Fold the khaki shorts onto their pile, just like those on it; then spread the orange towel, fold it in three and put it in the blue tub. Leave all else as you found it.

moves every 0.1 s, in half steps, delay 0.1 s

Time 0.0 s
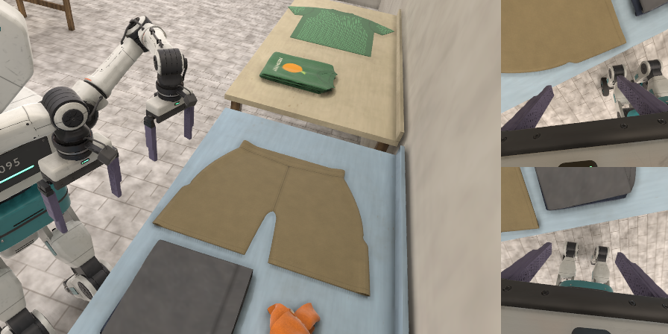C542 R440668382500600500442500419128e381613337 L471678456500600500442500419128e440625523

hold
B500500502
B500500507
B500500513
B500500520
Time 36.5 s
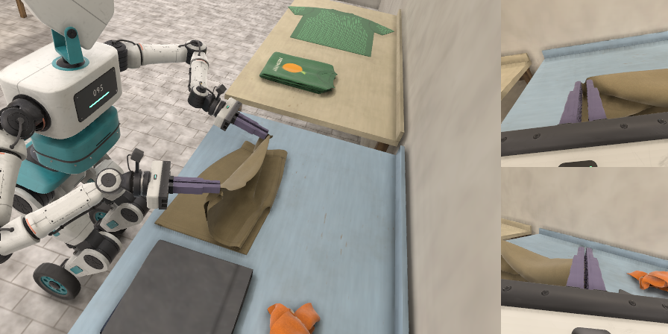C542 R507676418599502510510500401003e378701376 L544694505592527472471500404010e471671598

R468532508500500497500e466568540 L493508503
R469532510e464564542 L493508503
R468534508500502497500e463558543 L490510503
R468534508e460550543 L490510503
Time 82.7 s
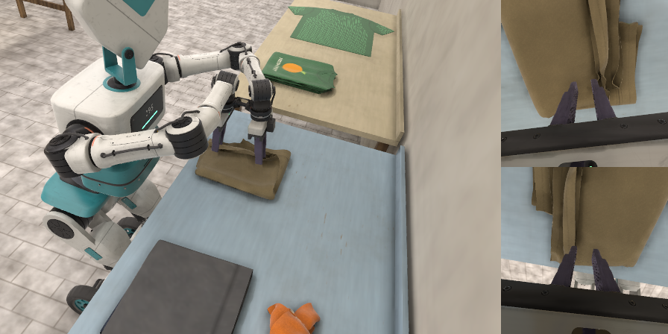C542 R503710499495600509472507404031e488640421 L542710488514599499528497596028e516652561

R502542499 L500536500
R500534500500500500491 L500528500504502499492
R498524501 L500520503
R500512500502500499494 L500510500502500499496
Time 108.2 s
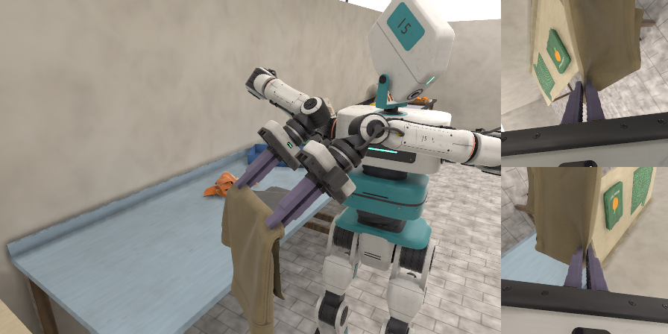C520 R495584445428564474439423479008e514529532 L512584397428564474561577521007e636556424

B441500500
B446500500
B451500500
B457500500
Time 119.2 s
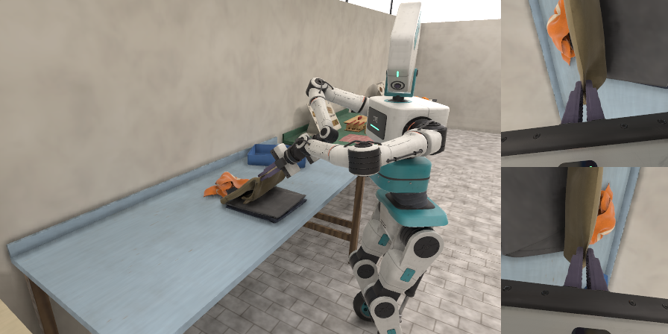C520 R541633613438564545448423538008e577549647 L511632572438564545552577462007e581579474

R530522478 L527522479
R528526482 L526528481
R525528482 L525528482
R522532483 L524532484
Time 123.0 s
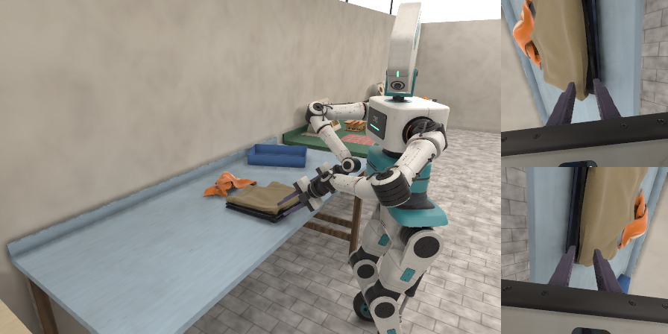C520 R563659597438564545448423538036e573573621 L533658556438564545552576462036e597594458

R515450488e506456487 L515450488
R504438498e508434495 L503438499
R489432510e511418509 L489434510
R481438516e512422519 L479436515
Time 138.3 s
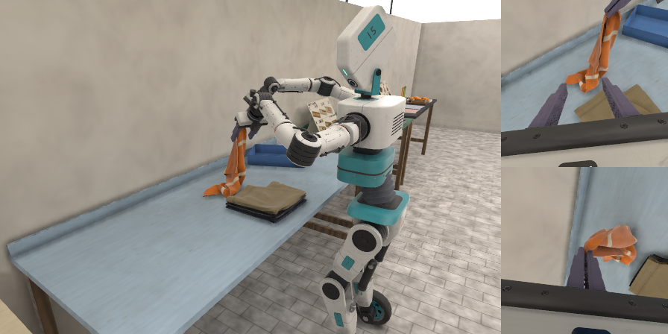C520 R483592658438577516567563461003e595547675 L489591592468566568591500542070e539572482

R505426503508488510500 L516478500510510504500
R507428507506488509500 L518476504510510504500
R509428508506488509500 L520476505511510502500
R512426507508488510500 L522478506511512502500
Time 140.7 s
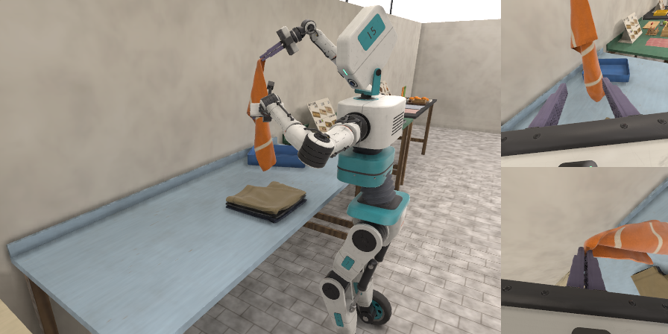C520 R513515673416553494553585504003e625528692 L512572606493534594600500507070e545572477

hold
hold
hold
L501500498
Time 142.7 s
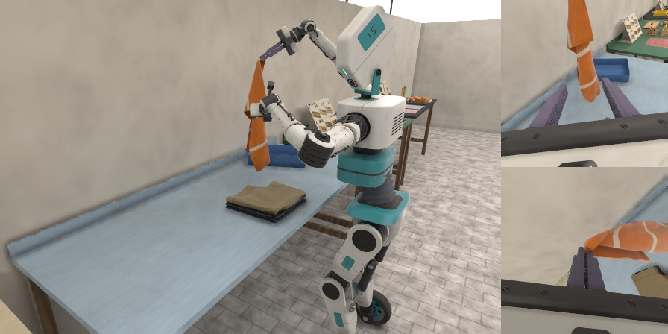C520 R512515673416553494553585504003e625528692 L512572606493534594600500507070e545572477

hold
hold
hold
hold
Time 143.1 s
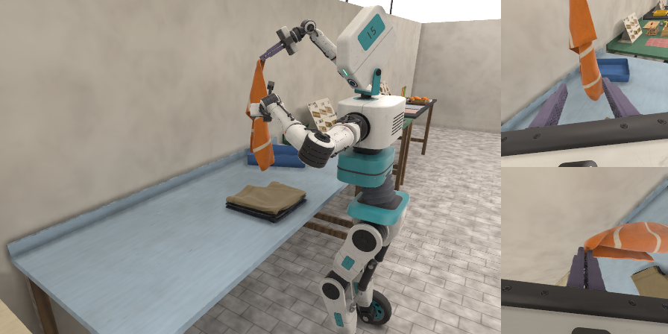C520 R512515673416553494553585504003e625528692 L512572606493534594600500507070e545572477

hold
hold
hold
hold
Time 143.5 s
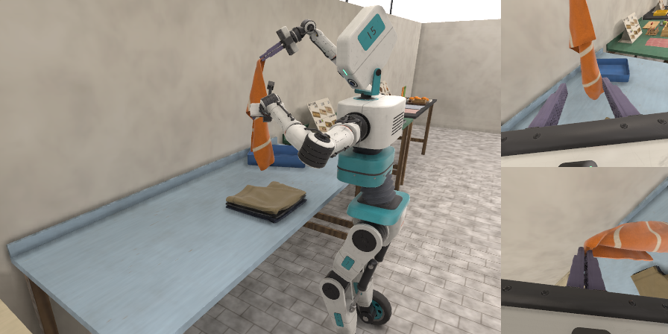C520 R512515673416553494553585504003e625528692 L512572606493534594600500507070e545572477

hold
hold
hold
hold
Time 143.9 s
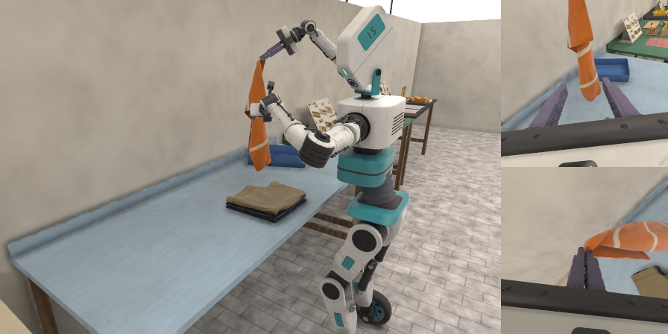C520 R512515673416553494553585504003e625528692 L512572606493534594600500507070e545572477

hold
hold
hold
hold
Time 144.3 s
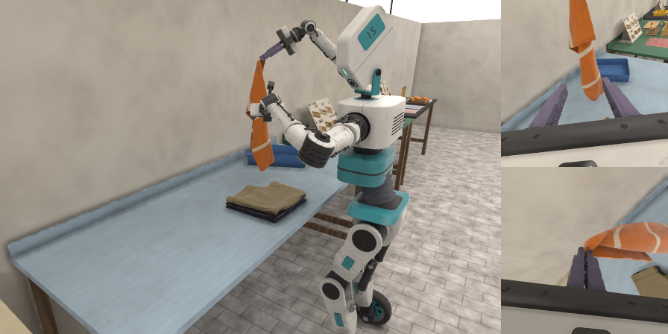C520 R512515673416553494553585504003e625528692 L512572606493534594600500507070e545572477

hold
hold
hold
hold
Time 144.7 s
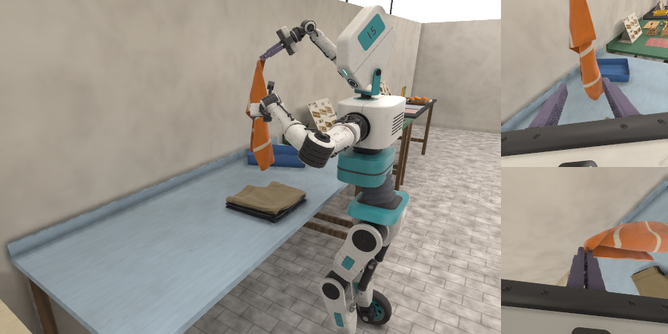C520 R512515673416553494553585504003e625528692 L512572606493534594600500507070e545572477

hold
hold
hold
hold
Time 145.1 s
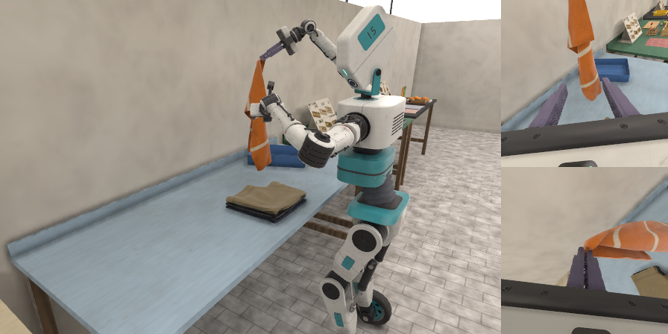C520 R512515673416553494553585504003e625528692 L512572606493534594600500507070e545572477

hold
hold
hold
hold
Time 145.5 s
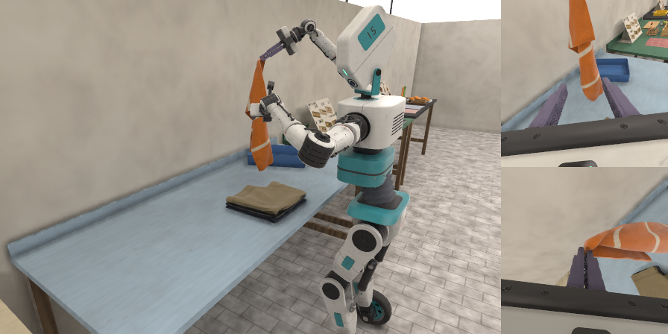C520 R512515673416553494553585504003e625528692 L512572606493534594600500507070e545572477

hold
hold
hold
hold
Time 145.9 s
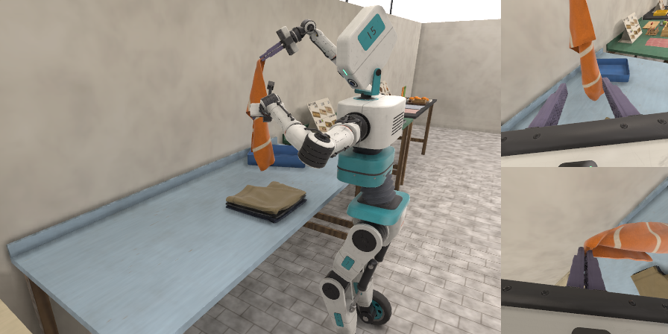C520 R512515673416553494553585504003e625528692 L512572606493534594600500507070e545572477

hold
hold
hold
hold
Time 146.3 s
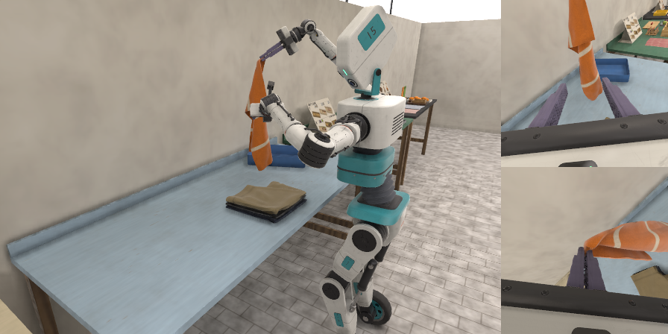C520 R512515673416553494553585504003e625528692 L512572606493534594600500507070e545572477

hold
hold
hold
hold
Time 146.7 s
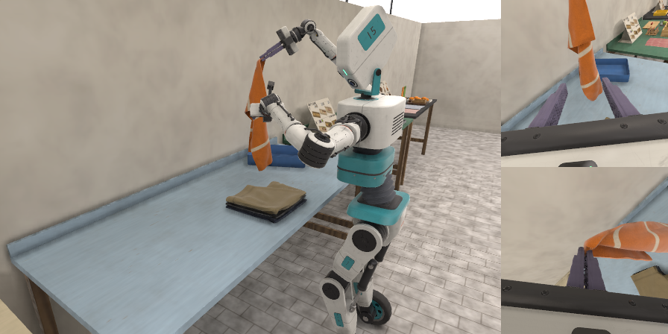C520 R512515673416553494553585504003e625528692 L512572606493534594600500507070e545572477

hold
hold
hold
hold
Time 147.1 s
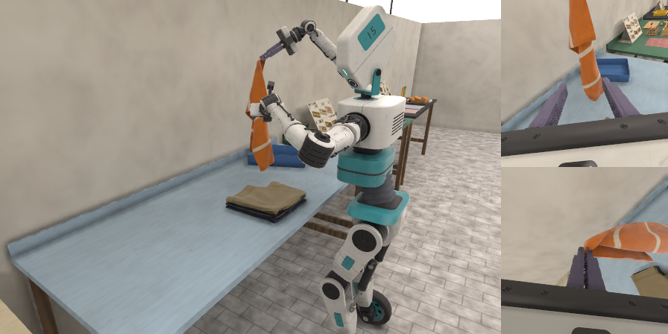C520 R512515673416553494553585504003e625528692 L512572606493534594600500507070e545572477

hold
hold
hold
hold
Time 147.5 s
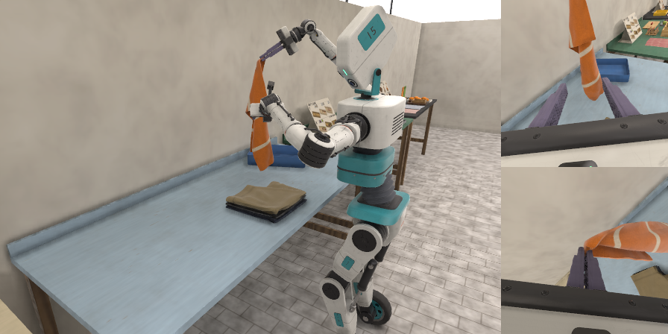C520 R512515673416553494553585504003e625528692 L512572606493534594600500507070e545572477

hold
hold
hold
hold
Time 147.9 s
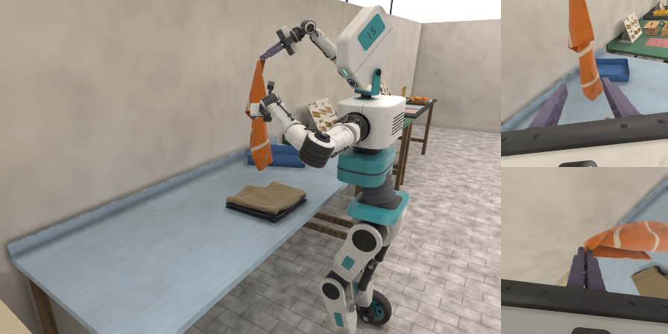C520 R512515673416553494553585504003e625528692 L512572606493534594600500507070e545572477

hold
hold
hold
hold
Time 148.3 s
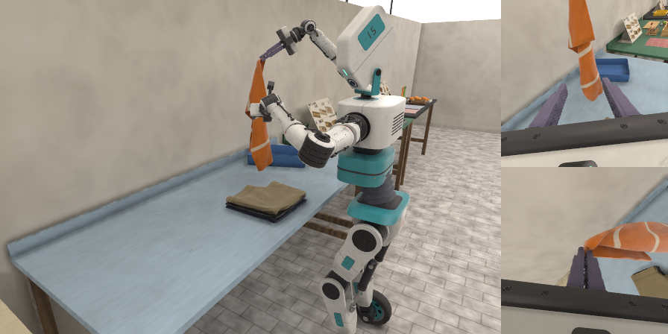C520 R512515673416553494553585504003e625528692 L512572606493534594600500507070e545572477

hold
hold
hold
hold
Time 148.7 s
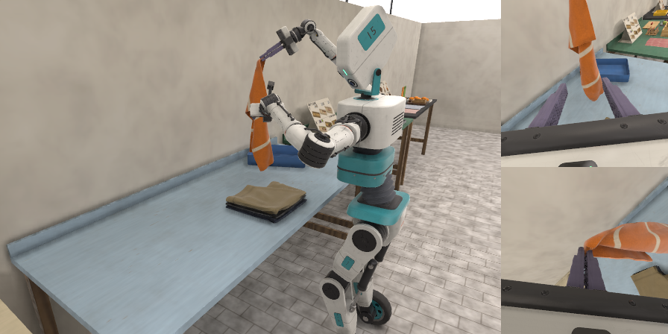C520 R512515673416553494553585504003e625528692 L512572606493534594600500507070e545572477

hold
hold
hold
hold
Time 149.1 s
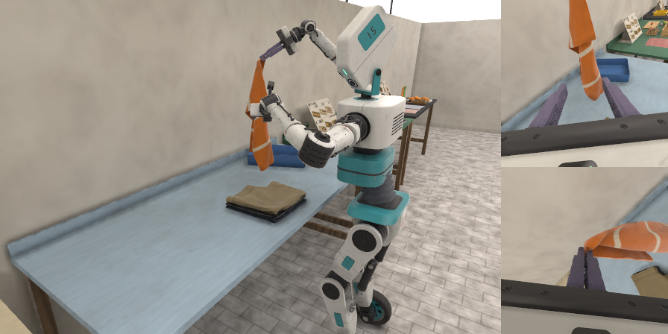C520 R512515673416553494553585504003e625528692 L512572606493534594600500507070e545572477

hold
hold
hold
hold
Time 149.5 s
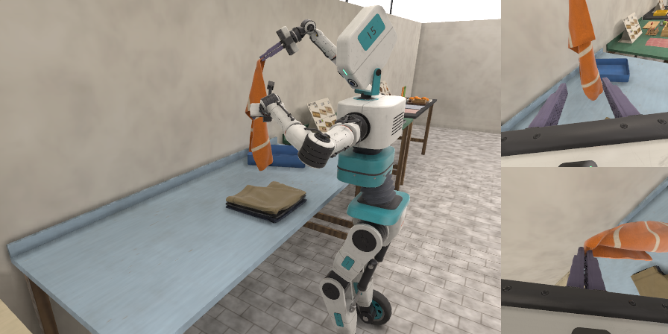C520 R512515673416553494553585504003e625528692 L512572606493534594600500507070e545572477

hold
hold
hold
hold
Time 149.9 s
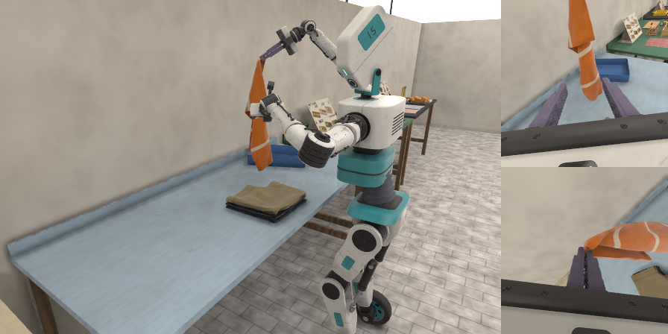C520 R512515673416553494553585504003e625528692 L512572606493534594600500507070e545572477

hold
hold
hold
hold
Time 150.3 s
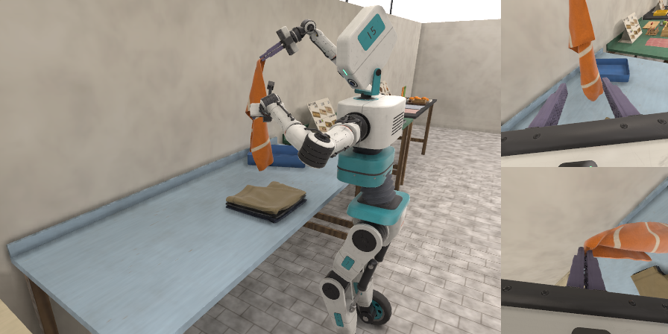C520 R512515673416553494553585504003e625528692 L512572606493534594600500507070e545572477

hold
hold
hold
hold
hold
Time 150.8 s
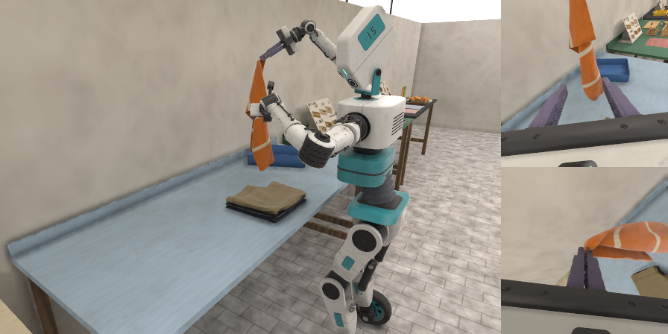C520 R512515673416553494553585504003e625528692 L512572606493534594600500507070e545572477

hold
hold
hold
hold
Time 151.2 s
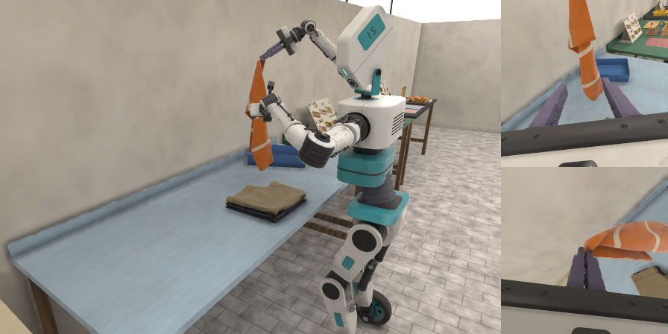C520 R512515673416553494553585504003e625528692 L512572606493534594600500507070e545572477

hold
hold
hold
L505500515503500499493
L511498532504498500500
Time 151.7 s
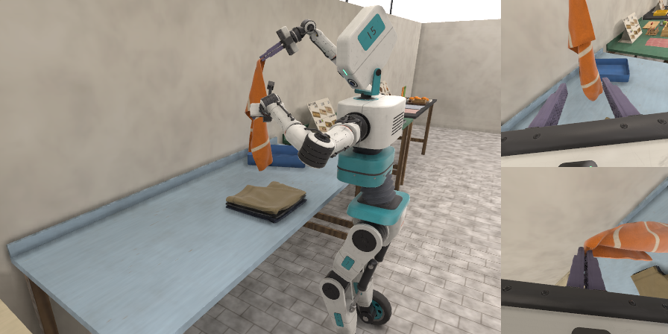C520 R513515672416553494553585504003e625528692 L513572607494534594600500507070e545572477

L517498548506496501500
L522498560508494502500
L524496564509494501493
L524494564509494501500
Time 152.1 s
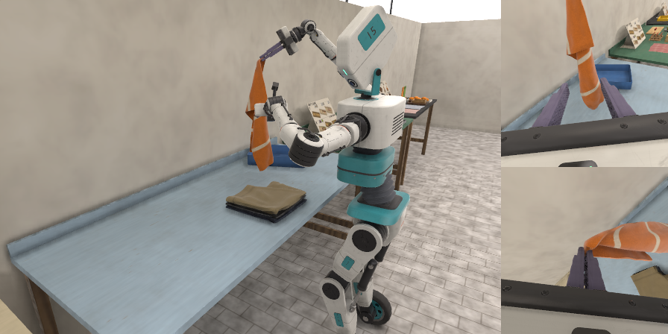C520 R512515673416553494553585504003e625528692 L517571619490529595599500510056e536573484

L524494561509494501493
L523496558509496501500e455502547
L519496556509494501493e456502553
L518496555511494502500e457506556
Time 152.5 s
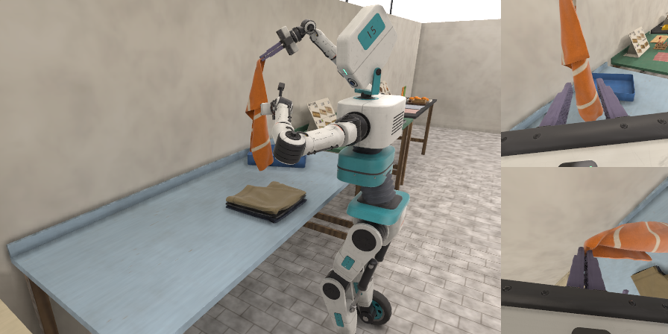C520 R512515672416553494553585504003e625527692 L522570632486523596599500514042e525574495

L516496554511492502500
L515494552508488502500
R500498500 L514494551510480504500
L511492551511474505500
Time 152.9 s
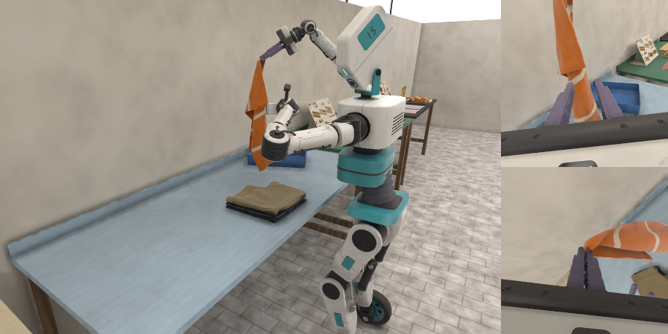C520 R512515673416553494553585504003e625528692 L526570644477516596597501523042e516578512

L507490549512470503500
L508490545512470503500e475518633
L507492539511470505500
L502494534509470505500
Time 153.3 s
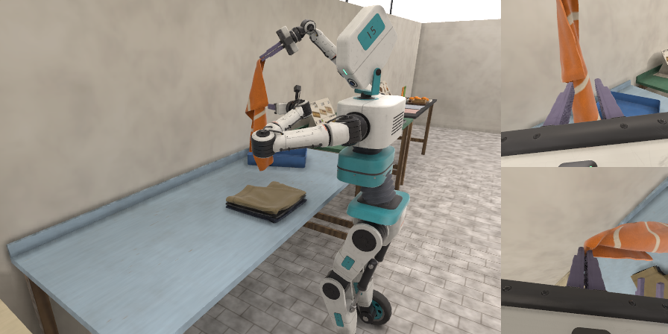C520 R512515673416553494553585504003e625527692 L528568655453506588588500547042e510583539

L499498528506470501500
L498498522503470502500
L497498520502470501500
L497500517500468500500
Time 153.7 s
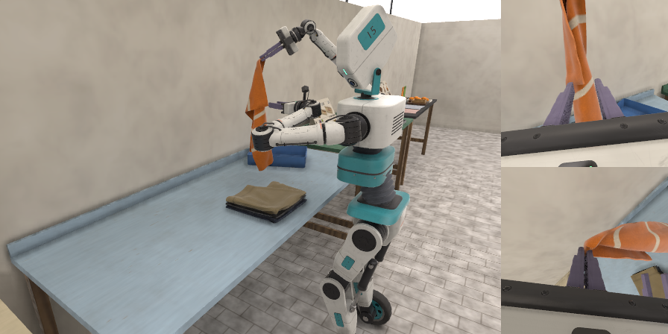C520 R512515673416553494553585504003e625527692 L527567660435503576576500565042e512584563

L496502514500468500500e530484589
L496500510500470500500
L495498504500476500500
L497500501500484500500
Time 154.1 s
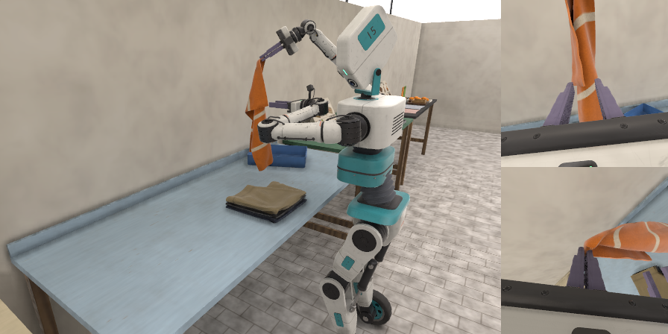C520 R512515673416553494553585504003e624528692 L526567662422503562562500578042e519581579

L498500499500492500500
hold
hold
L496500502
L483500508
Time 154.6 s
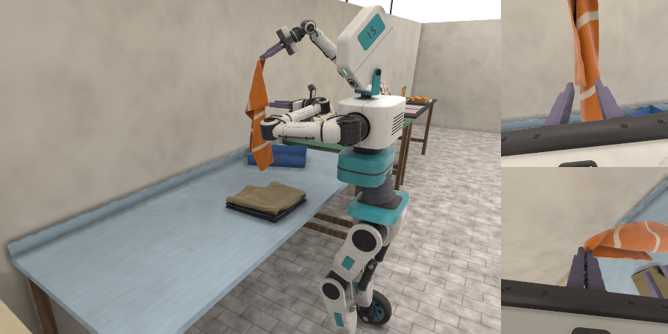C520 R512515673416553494553585504003e624528692 L526567662419503559559500581042e520581581

L471502517
L466502521
L468500522e495494490
L471498520
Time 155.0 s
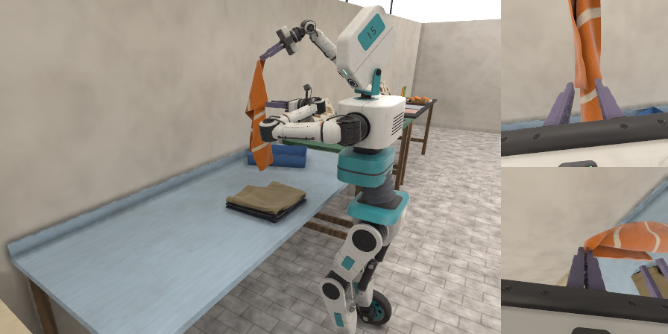C520 R512515673416553494553585504003e624528692 L519568667419503559559500581042e518581579

L479500515
L488500509500500500500
hold
hold
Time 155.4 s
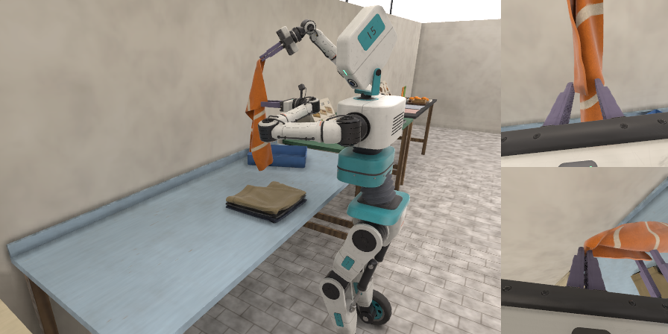C520 R512515673416553494553585504003e624528692 L516567669419503559559500581042e518581578

hold
hold
L500500500500500500491
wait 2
L500500500500500500491
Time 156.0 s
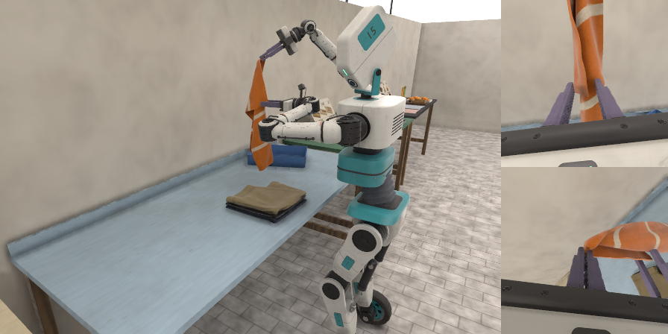C520 R512515673416553494553585504003e624528692 L516567669419503559559500581033e518581578

hold
L500500500500500500491
hold
L500500500500500500493
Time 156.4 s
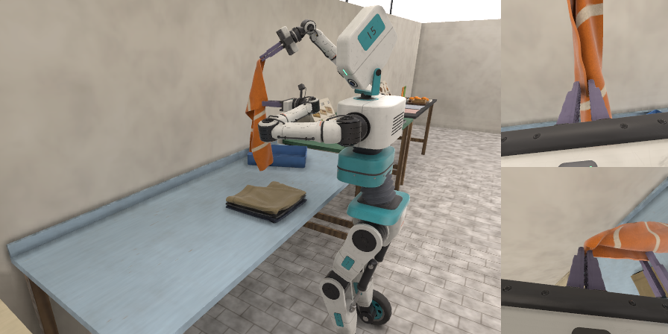C520 R512515673416553494553585504003e624528692 L516567669419503559559500581016e518581578

hold
L501500498500500500497
hold
L500500500500500500497
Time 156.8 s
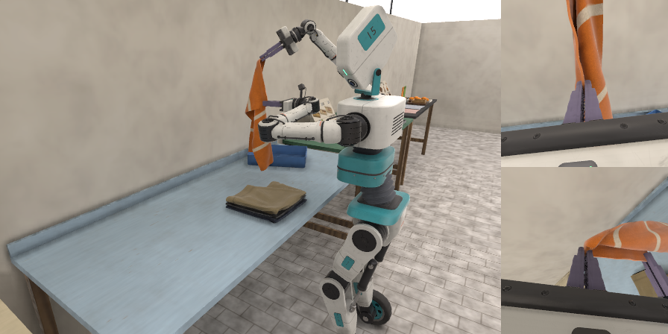C520 R512515673416553494553585504003e624528692 L516567669419503559559500581003e518581578

hold
hold
hold
hold
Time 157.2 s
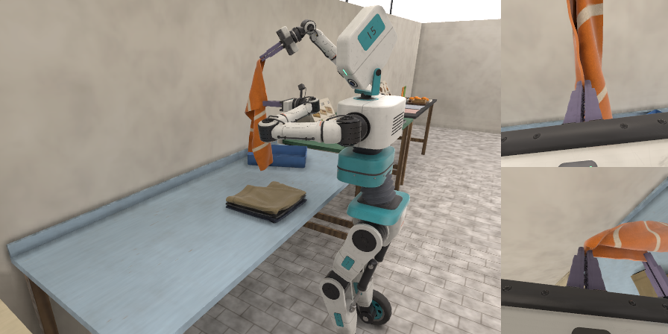C520 R512515673416553494553585504003e624528692 L516567669419503559559500581003e518581578

hold
hold
hold
hold
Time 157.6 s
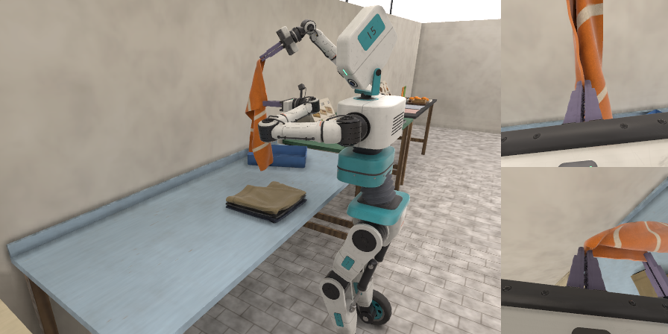C520 R512515673416553494553585504003e624528692 L516567669419503559559500581003e518581578

hold
hold
hold
hold
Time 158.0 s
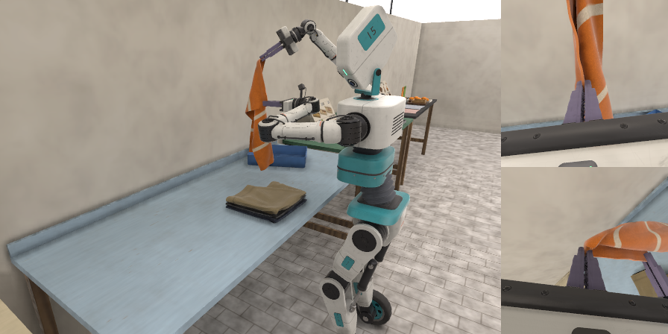C520 R512515673416553494553585504003e624528692 L516567669419503559559500581003e518581578

hold
hold
hold
hold
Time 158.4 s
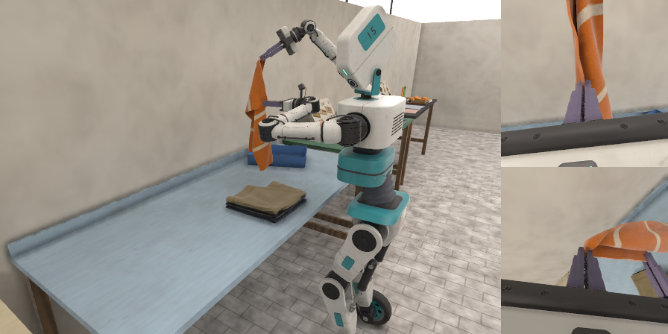C520 R512515673416553494553585504003e624528692 L516567669419503559559500581003e518581578

hold
hold
R502500504 L496500495495502501500
R506500506499502502500 L491498488490504505500
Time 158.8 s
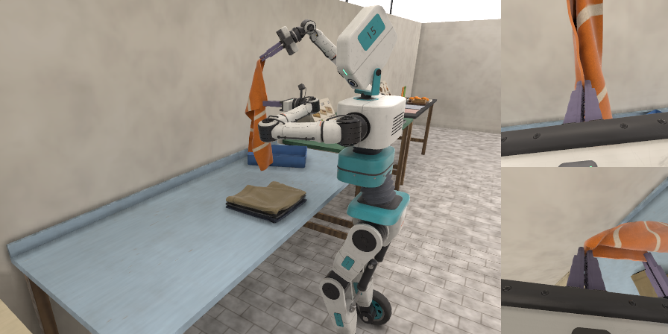C520 R512515673416553494553585504003e625528692 L516567669420504559559500580003e517581577

R508500510497504501500e515496507 L486496480484508507500
R511500513497506501500 L481494477480510509500
R513498513497506501500 L481492474478510510500
R512500515497506501500 L481490477478510510500
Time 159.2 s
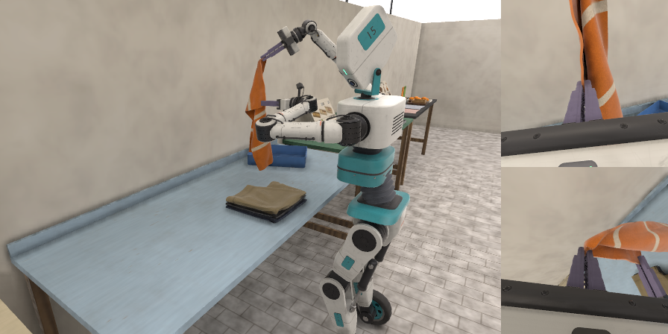C520 R515515675415553496553585500003e628527694 L512566663423507564564516575003e513578567

R512500515496506500500 L483490478478510510500
R512500512496506500500 L483490478477510511500
R512500512497506501500 L482486480478510510500
R512502515497506501500 L484486481478510510500e491472453
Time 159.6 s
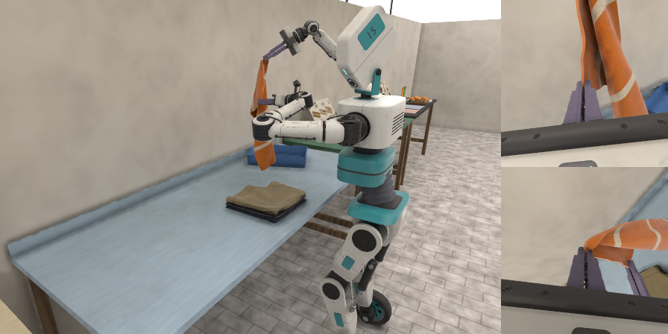C520 R517515678415553498553585495003e630528695 L509564659427512567567531567003e510573557

R512502515497506501500 L485486482478510510500e495466455
R512502515497506501500 L486484484478510510500e496474460
R513502513496508500500 L486482484476510509500e497478463
R512502515496508500500 L485480482476510509500e500474465
